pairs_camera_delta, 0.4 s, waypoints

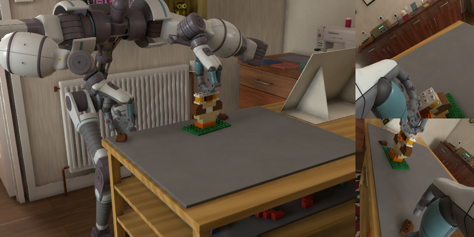R -195 26 1457, 2 95 31, 98 5 -21, 23, tips 21 28 153, 22 88 155, 9 54 93. L 110 -94 1535, 1 95 32, -63 -24 74, 0, tips 24 -50 132, 30 -63 133, 9 -56 79. Base. Camera 546, -2 -95 -32

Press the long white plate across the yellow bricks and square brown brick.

R: position x=+0 y=+0 z=+0 grip=-1 thumb thumb_x=+0 thumb_y=+0 thumb_z=+0 index index_x=+0 index_y=+0 index_z=+0 middle middle_x=+0 middle_y=+0 middle_z=+0 | L: position x=-1 y=-5 z=-1 rotation rx=+0.6 ry=+0.2 rz=-0.1 thumb thumb_x=+2 thumb_y=-13 thumb_z=-6 index index_x=+0 index_y=+11 index_z=-6 middle middle_x=+0 middle_y=+0 middle_z=+0 | base forward=+0 left=+0 turn_left=+0.0
